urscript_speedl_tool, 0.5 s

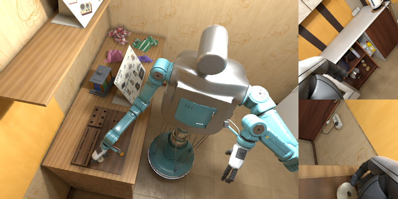R -232 1217 378, 0 100 0, -86 0 -51, 21, tips 17 21 107, 17 71 108, 7 44 65. L 383 798 232, 0 100 0, 33 0 94, 96, tips 15 12 123, 21 -106 124, 4 -106 125. Base. Camera 1271, 5 82 58, 100 -7 0

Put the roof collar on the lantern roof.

speedl(in_tool([-0.193, -0.085, -0.092, 0.00, 0.00, 0.12]), a=5) # right
rq_move(237) # right
set_thumb([0.000, 0.000, 0.000]) # right
set_index([0.000, 0.000, 0.000]) # right
set_middle([0.000, 0.000, 0.000]) # right
speedl(in_tool([0.000, 0.000, 0.000, 0.00, 0.00, 0.00]), a=5) # left
rq_move(0) # left
set_thumb([0.000, 0.000, 0.000]) # left
set_index([0.000, 0.000, 0.000]) # left
set_middle([0.000, 0.000, 0.000]) # left
set_base([0.000, 0.000, 0.000])
